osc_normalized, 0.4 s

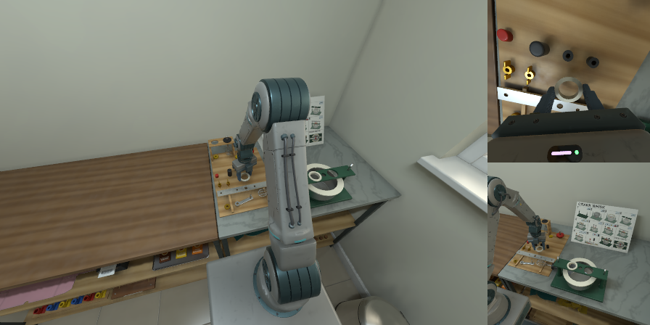R 516 -5 52, 0 0 -100, 33 -94 0, 54. Base. Head -14 46. Camera 2 130 696, 68 -17 -72, -25 -97 0

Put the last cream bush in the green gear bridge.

[-0.149, -0.382, 0.388, 0.000, 0.000, 0.000, 0.15, 0.000, 0.000, 0.000, 0.000, 0.000]
